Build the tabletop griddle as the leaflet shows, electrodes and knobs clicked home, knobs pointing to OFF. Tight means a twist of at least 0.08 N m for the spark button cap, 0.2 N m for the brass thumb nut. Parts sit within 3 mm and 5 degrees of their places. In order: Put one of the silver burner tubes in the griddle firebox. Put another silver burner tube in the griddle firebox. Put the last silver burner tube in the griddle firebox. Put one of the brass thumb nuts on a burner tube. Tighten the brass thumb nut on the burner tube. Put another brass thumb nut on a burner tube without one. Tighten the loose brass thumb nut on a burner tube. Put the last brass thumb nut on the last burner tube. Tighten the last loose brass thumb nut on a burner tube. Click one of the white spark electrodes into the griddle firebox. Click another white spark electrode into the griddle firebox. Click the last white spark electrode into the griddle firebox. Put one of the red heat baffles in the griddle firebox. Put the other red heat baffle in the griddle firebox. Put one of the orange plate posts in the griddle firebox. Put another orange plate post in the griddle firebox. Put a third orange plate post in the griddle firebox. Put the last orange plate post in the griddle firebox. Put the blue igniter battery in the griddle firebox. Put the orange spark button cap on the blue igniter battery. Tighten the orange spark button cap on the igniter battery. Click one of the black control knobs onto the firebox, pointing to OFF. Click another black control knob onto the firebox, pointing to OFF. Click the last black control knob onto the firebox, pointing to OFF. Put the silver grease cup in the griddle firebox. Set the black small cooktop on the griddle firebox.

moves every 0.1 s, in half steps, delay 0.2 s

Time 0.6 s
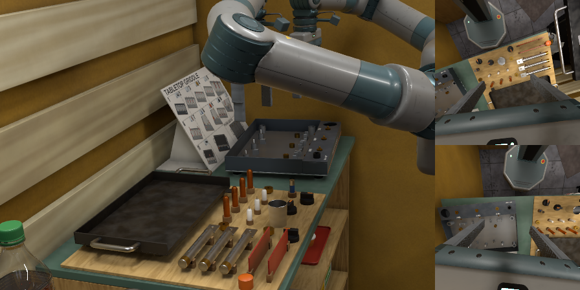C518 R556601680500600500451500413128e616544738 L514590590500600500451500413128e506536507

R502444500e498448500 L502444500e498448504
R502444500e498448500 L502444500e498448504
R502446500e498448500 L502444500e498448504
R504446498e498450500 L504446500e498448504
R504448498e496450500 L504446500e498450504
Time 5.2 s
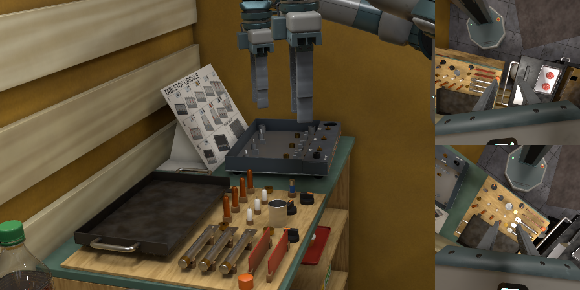C518 R516592588501600500522500402037e533531670 L529571496500600500504500400046e570518424

R457634387498404502500 L461540445
R457636389498402502500 L462540447498500502500
R457638395498404502500 L464538449
R462640403498412502500 L466534455
R467636418498428502500 L471528462
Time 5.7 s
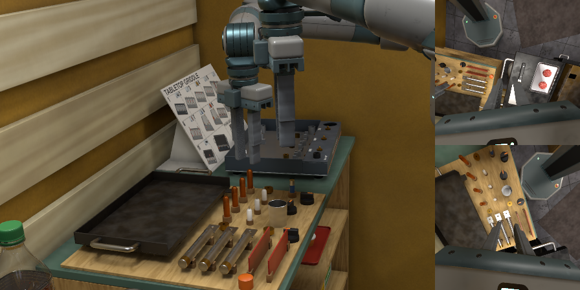C518 R507619565501600501576500435036e523548648 L521579485501600500504500400027e572525419

R475628436498448502500 L475522468
R482610457498470502500 L482518475
R490592475 L486514481
R495568488 L489510487
R498546496 L493506491
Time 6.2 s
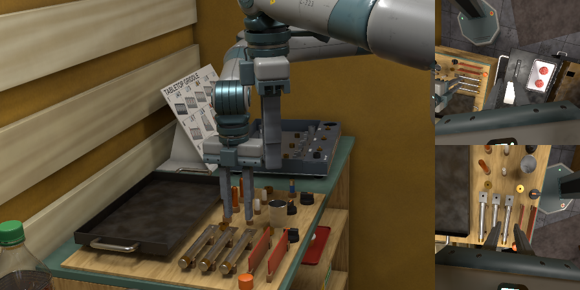C518 R501644553501600501594499465036e521563634 L516584478500600500504500400027e573529418

R500526500
L500500498
hold
hold
hold
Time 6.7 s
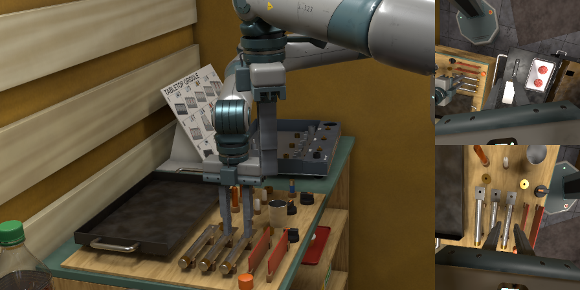C518 R501650552500600500594500465036e521567633 L514585477500600500504500400027e574530417

hold
hold
R502496504 L504496504
R504496504 L504496506
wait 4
R500508502
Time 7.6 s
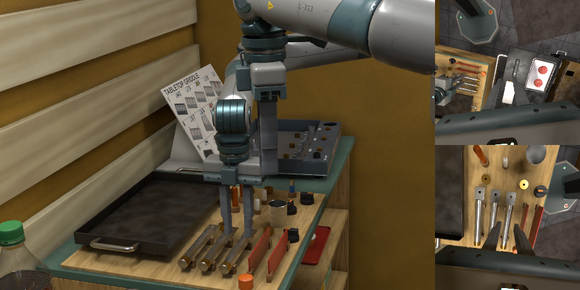C518 R501650552500600500594500465036e521567633 L515585477500600500504500400027e574530417

R500520502
R500538502
R500550502
R502548502
R500536502
R502520502
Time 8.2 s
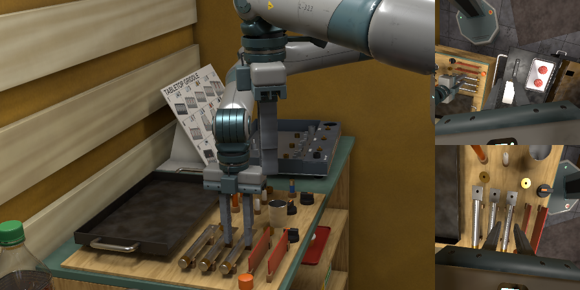C518 R501656552500600500594500465036e521570633 L515585477500600500504500400027e574530417

hold
hold
hold
R502498502500498502464
hold
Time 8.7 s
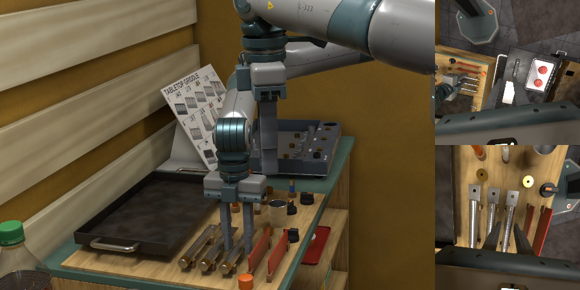C518 R501660552500600500594500465036e522573632 L515585477500600500504500400027e574530417

hold
R502498502500500500500
R502496502
R502486502
R502468502
R502436504
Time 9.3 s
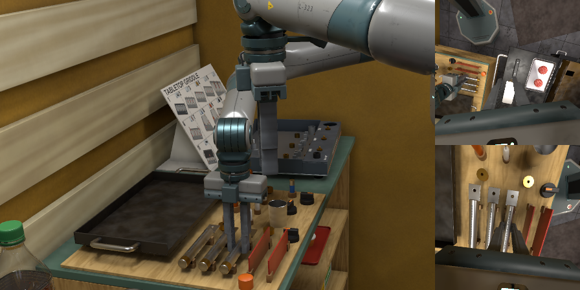C518 R501660552500600500594500466021e522573632 L515585477500600500504500400027e574530417

R505406512
R512386543500502500500
R518382579500508500500
R526402620500518498500e516434619
R532430650500532498500 Le498496502
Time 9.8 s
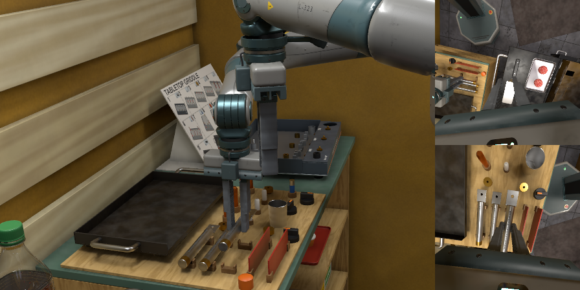C518 R502643557499600500594501465021e521563639 L515585477500600500504500400027e574530417

R535460666500550498500
R540478669500566498500
R537492660500580498500
R534496648500586498500
R531500634500590498500
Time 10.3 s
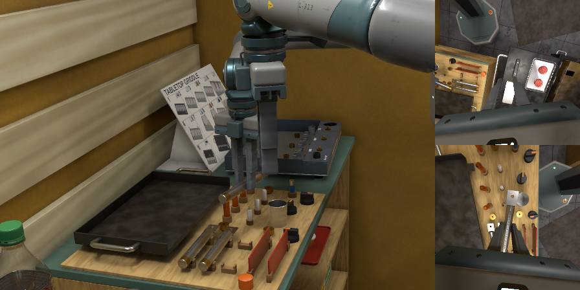C518 R508634587499600499576500436021e530555669 L515585477500600500504500400027e574529417

R528500622500592498500
R527500614500592500500
R525498608500592500500
R525498608500592500500
R525498606500592498500e571496579
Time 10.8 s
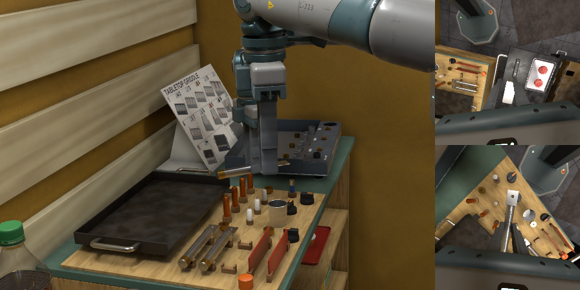C518 R514634611499600499524499403021e543557691 L515585477500600500504500400027e574529417

R525500606500592498500
R525500606500590498500
R525498606500590500500
R525498606502590500500
R525498606502592500500
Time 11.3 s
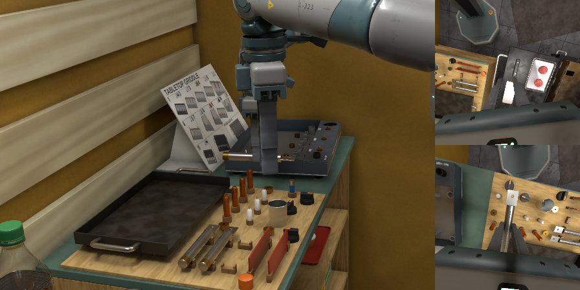C518 R518634633500600499462499408021e559556707 L515585477500600500504500400027e574529417

R525498604500592500500
R525498604500592500500
R525498604500590500500
R525498606500590500500
R525498606500590500500
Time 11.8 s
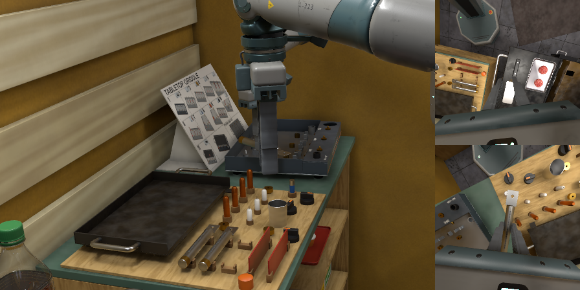C518 R523634653500600499414499449021e577557719 L515585478500600500504500400027e574529417

R525498604502592500500
R525498604502592500500
R525496604502592500500
R525496604500590500500
R525496604500590500500
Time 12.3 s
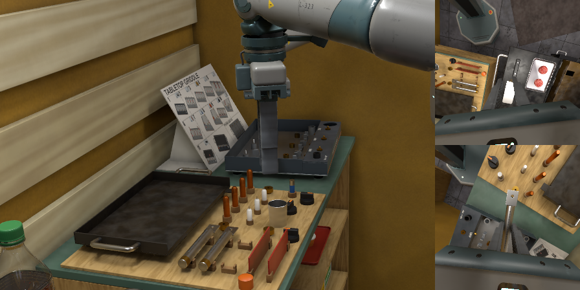C518 R527634674500600500400500510021e594557726 L515585478500600500504500400027e574529417

R525498604500590500500
R525498604502592500500
R525498604502592500500
R525498604502590500500
R525498606500590500500
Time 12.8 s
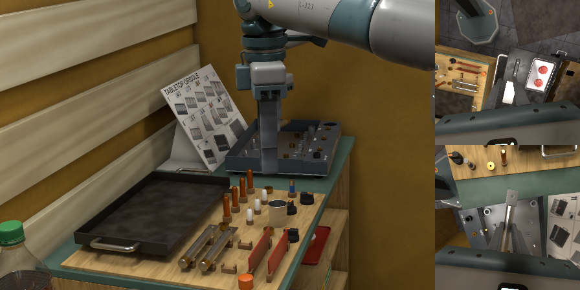C518 R532634695500600500426500567021e609556730 L515585478500600500504500400027e574529417

R527498610500590500500
R528496618502592502500
R531496630502590502500
R532500644502588500500e542502503 Le496500502
R535510654500578500500
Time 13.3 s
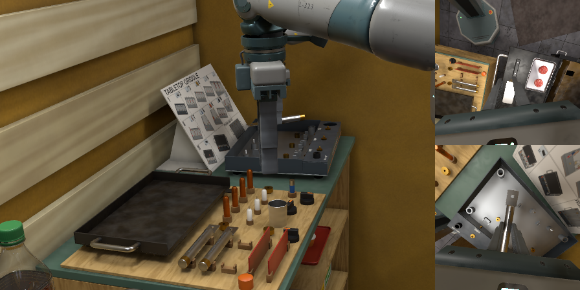C518 R536634718500600500479500598021e620554731 L515585478500600500504500400027e574529417

R535522658500568500500
R534544644502550500500
R530562620502532500500
R521572583504516500500
R512572551
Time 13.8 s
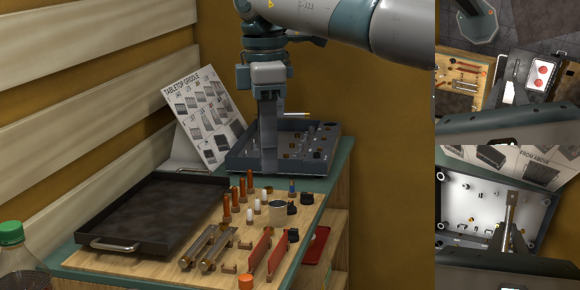C518 R543641748500600498524501597021e624555731 L515585478500600500504500400027e574529417

R506558524
R505542510502500502500
R502522500
L504498498
R502500498500500500500
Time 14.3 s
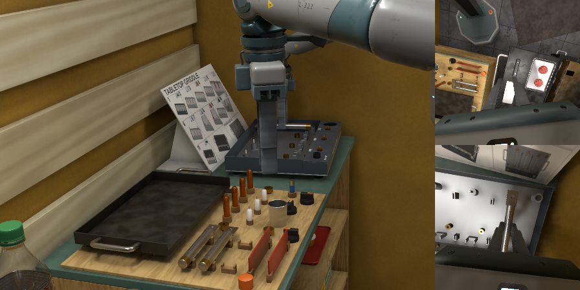C518 R544652754500600500527500596021e622556731 L515585478500600499504499400027e574529417

R502498498
hold
hold
hold
hold
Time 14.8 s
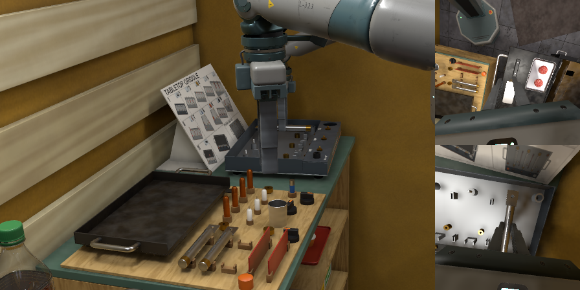C518 R544653754500600500527500596021e621556731 L515585478500600499504499400027e574529417

R502496496
R502496494
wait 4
R506498498
R508502495500502500500
R510506495
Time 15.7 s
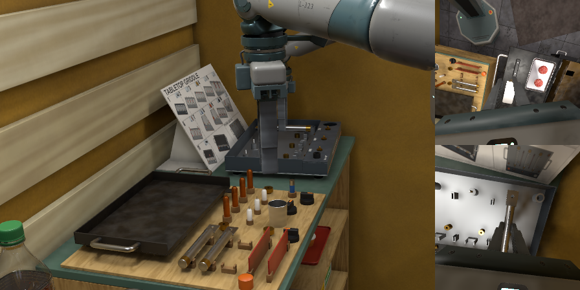C518 R544653754500600500527500596021e621556731 L515585478500600499504499400027e574529417

R508508495
R504510496
R502510498
R502510498
R502510498
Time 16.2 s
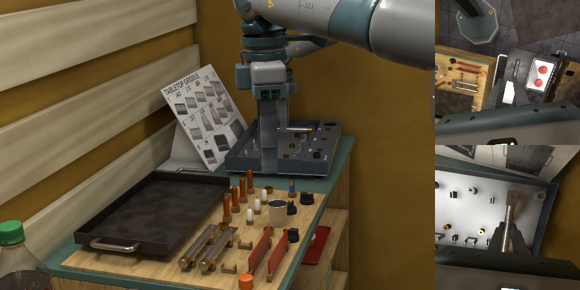C518 R545655753500600500527500596021e621556731 L515585478500600499504499400027e574529417

R502510498
R502510498
R502508498
hold
hold
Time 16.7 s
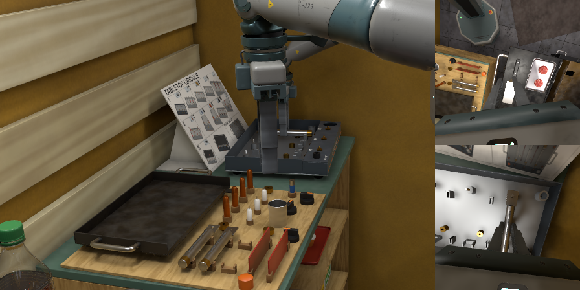C518 R545658753500600500527500596021e620556731 L515585478500600499504499400027e574529417

hold
R502500498500500500515
hold
hold
hold
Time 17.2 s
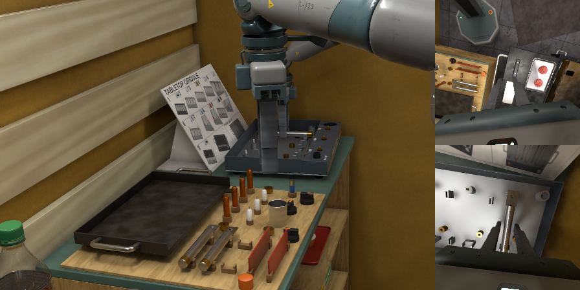C518 R545658753500600500527500596036e620556731 L515585478500600499504499400027e574529417

R502488500
R504476500
R502450496
R499420488
R489398461
R476392422500498500500
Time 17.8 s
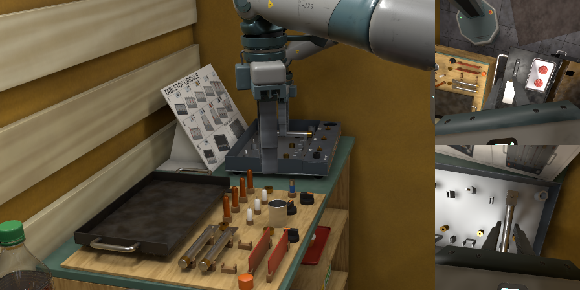C518 R545654753500600500527500596036e622556731 L515585478500600499504499400027e574529417

R464406380500494500500
R452432349500488500500
R446460332500480500500
R444480324500474500500
R443492322500466500500
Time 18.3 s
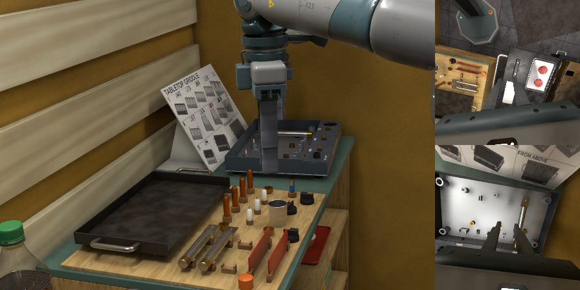C518 R538636734499600500524500597036e622554731 L515585478500600499504499400027e574529418

R445496322498460498500e403506486 Le498500502
R445496320498454500500
R443496320498450500500
R443496316498448500500
R443498320500448500500
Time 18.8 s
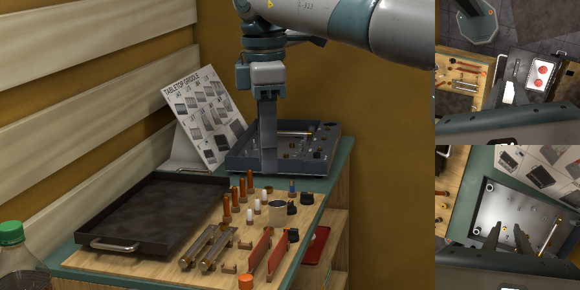C518 R527635700499600500499500600036e603556729 L515585478500600499504499400027e574529418

R443498320500448500500
R443498322500448500500e352502434
R443496320498448500500
R445496322498448500500
R445496322498448500500
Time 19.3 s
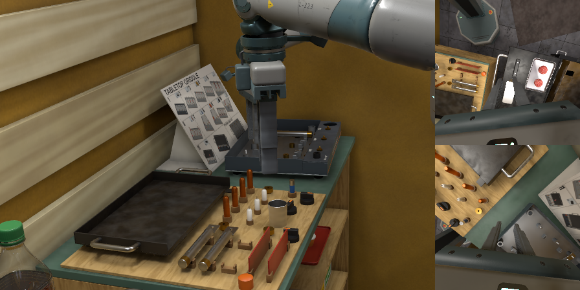C518 R514635664500600501463499593036e575557718 L515585478500600499504499400027e574529418

R445498320498448500500
R445498320498448500500e365506374
R443498322500448500500e373500366
R443498322500448502500e382498357
R443498322500448502500
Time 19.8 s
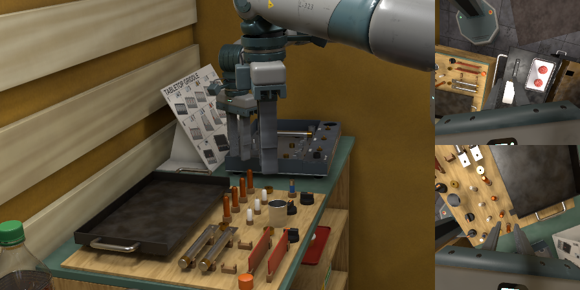C518 R503635629500600500433500574036e547557696 L515585478500600499504499400027e574529417

R445496322498452502500
R445496322498456500500
R446502324498462500500
R444508326498468502500
R449522338498476502500
